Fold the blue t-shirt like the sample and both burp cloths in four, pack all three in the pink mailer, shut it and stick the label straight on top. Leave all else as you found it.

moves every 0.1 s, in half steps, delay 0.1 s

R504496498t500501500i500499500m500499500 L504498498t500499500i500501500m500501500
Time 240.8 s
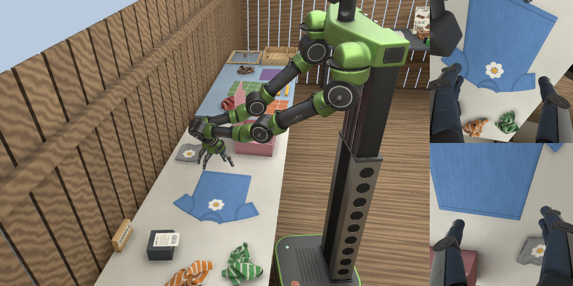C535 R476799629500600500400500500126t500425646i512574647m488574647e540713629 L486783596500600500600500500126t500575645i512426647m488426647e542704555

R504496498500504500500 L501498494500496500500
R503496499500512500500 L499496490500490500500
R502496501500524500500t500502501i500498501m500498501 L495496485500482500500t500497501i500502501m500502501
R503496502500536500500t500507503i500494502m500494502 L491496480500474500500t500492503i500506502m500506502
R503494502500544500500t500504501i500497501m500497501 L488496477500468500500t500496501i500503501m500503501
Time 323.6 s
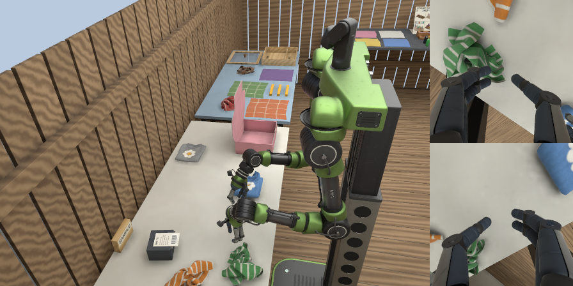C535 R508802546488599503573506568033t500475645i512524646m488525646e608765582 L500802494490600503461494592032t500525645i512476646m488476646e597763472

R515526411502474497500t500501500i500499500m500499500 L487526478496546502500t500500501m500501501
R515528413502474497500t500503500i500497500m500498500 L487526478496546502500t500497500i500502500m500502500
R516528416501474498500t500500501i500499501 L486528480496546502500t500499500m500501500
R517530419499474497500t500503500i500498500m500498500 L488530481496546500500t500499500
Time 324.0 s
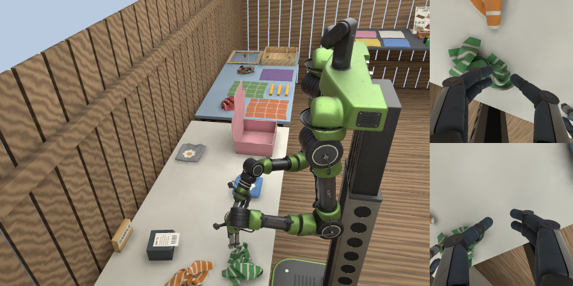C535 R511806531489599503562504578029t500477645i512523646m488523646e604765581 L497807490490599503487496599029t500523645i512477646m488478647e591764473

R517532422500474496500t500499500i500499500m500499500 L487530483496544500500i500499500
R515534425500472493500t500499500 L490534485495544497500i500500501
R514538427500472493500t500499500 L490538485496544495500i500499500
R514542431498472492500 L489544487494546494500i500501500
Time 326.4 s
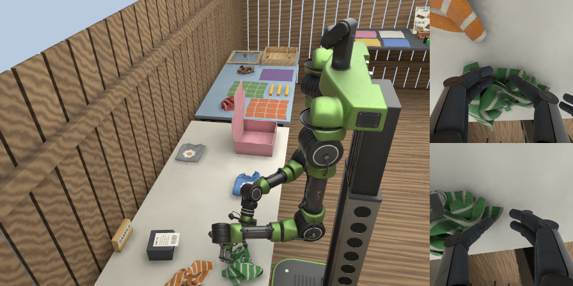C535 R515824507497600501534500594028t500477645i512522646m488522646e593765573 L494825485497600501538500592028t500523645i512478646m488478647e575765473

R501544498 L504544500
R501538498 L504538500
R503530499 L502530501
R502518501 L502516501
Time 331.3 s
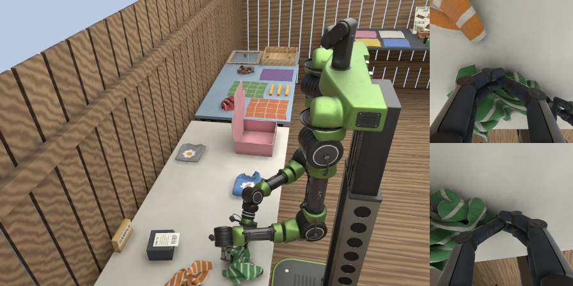C535 R516827509494600501535501594000t500497641i512505643m488506644e595765575 L493826486493600502530500595000t500501640i512497643m488497644e578765473

R504476509 L498474503502490504500t500505505i500498503m500499503
L498484503501494503500
Lt500503504i500500503
L502496501t500495498i500505499m500505498
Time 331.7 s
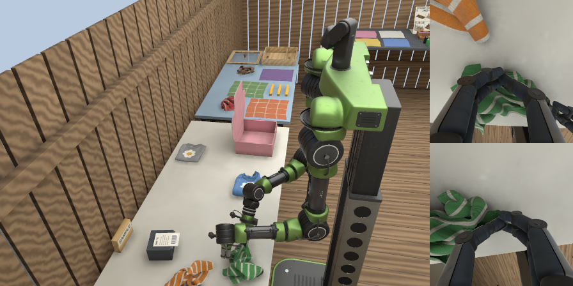C535 R516824510494600502537501593000t500497641i512505643m488506644e596765575 L493823486491600502525500597000t500505645i512495646m488496647e579765473

Lt500498499i500502499m500503499
Lt500499500m500502499
Lt500499500
Li500502499m500502499
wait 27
L502498501
Lt500501500i500501500m500500499
L502496501t500507500i500494500m500494500
L502494501t500506500i500496500m500495500
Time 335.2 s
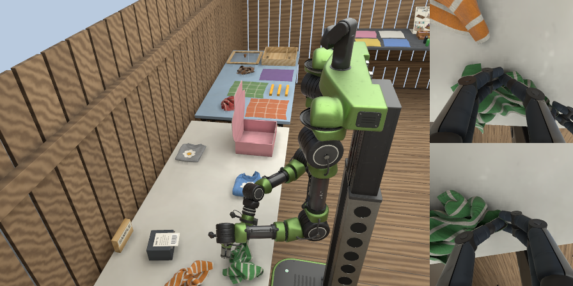C535 R516824510494600502537501593000t500497641i512505643m488506644e596765575 L493823486491600502525500597000t500505645i512495646m488496646e579765473

L502494501498500499500t500513501i500489501m500488501
L502494501t500505501i500496501m500495501
L502494501499500497500t500510500i500489500m500489500
L503494499t500503500i500496500m500496500
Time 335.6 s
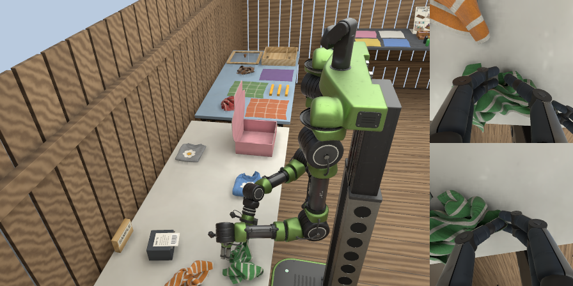C535 R516824510494600502537501593000t500497641i512505643m488506644e596765575 L493822486492600502525500597011t500515645i512487647m488487647e579765473

L503494499t500510500i500490500m500490500
L503494499t500503500i500496500m500497500
Lt500507500i500492500m500493500
L502496501t500505500
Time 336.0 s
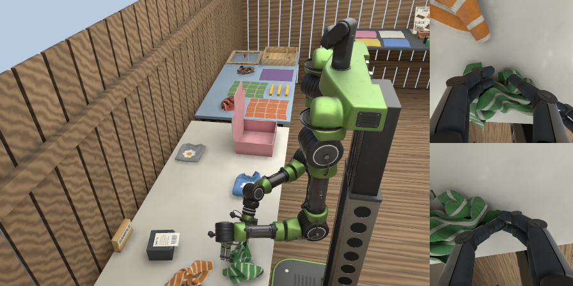C535 R516824510494600502537501593000t500497641i512505643m488506644e596765575 L493821486493600502525500597027t500522646i512479647m488479647e579765473

hold
hold
hold
hold
L506504501498500499500t500499500i500501500
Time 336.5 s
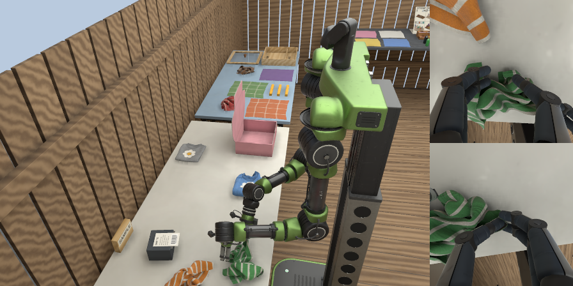C535 R516824510494600502537501593000t500497641i512505643m488506644e596765575 L493821486493600502525500597036t500527646i512474647m488475647e579765473

L510510503497504498500m500501500
L516518505493506496500
L517524506491510495500t500499500i500501500
L516528505491510495500t500499500i500502500m500501500
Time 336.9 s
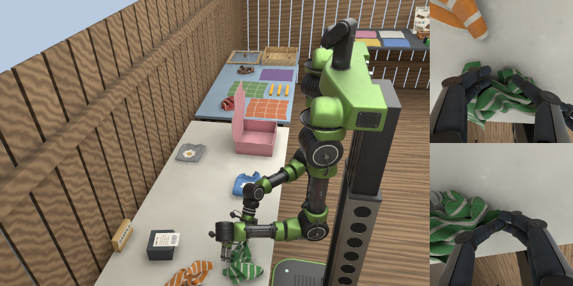C535 R516824510494600502537501593000t500497641i512505643m488506644e596765575 L495824487495600499528502596034t500526646i512475647m488475647e579765473

L511532505491510495500t500499500
L508532502495508497500i500501500
L504532500
L503528499
